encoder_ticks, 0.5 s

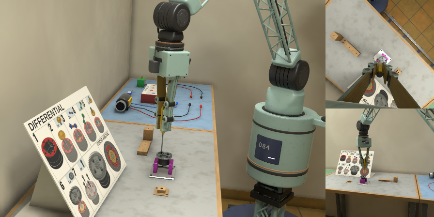R joints 3 36 91 0 53 -165, 852 -47 170, 0 0 -100, 32 95 0, 21. Torso joints 50. Base. Camera 1839 758 584, -74 -61 -28, -65 76 7
2085,2461,3079,2048,2653,175,21,50,0,0,2048

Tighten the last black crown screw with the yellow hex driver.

2087,2463,3082,2050,2647,466,0,50,0,0,2048
